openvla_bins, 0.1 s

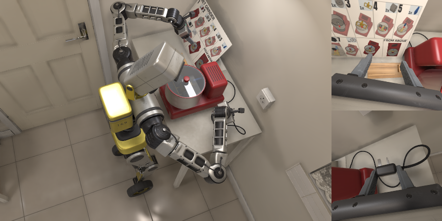R 347 13 1526, 41 1 91, 33 93 -16, 47. L 141 -425 1625, 51 31 80, 15 88 -44, 70. Base. Camera 1491, 7 -46 -89

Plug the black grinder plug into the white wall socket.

138 124 125 146 123 133 86 128 128 128 128 128 128 161 128 128 128
